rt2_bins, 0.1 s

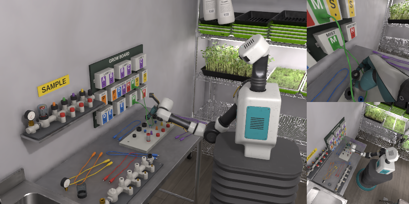R 613 -394 64, 64 1 -77, 1 -100 0, 16, tips 15 25 124, 15 67 125, 7 45 63, -10 43 56, -22 42 51. Base. Camera 92 1377 975, 24 -88 -40, -96 -27 0

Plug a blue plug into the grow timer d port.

0 126 126 121 128 128 128 254 128 128 128 128 128 128 128 128 128 128 128 128 128 128 128 128 128 128
